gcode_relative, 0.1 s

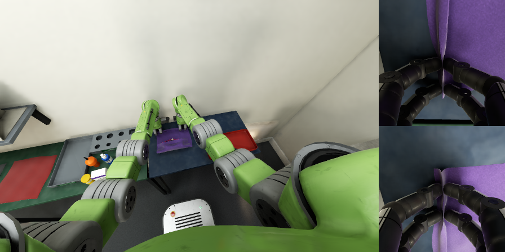R 636 -67 16, 1 0 -100, -100 -1 -1, 0, tips 18 -5 148, 18 9 147, -18 10 147, -18 -8 146. L 634 102 15, 1 1 -100, -100 -1 -1, 0, tips 18 7 146, 18 -8 145, -18 -6 147, -18 10 147. Base. Head -11 54. Camera 103 -14 781, 57 -11 -81, -20 -98 0

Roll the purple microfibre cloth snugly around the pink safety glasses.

T1 G91 G1 X-1.0 Y-0.3 Z5.8
T1 M100 (thumb) 0.0 1.1 -0.7
T1 M100 (index) 0.0 -1.6 -1.1
T1 M100 (middle) 0.0 -1.4 -1.1
T1 M100 (ring) 0.0 1.8 -0.9
T2 G91 G1 X-1.3 Y-0.1 Z5.9 A0.0 B0.0 C0.0 S0.6
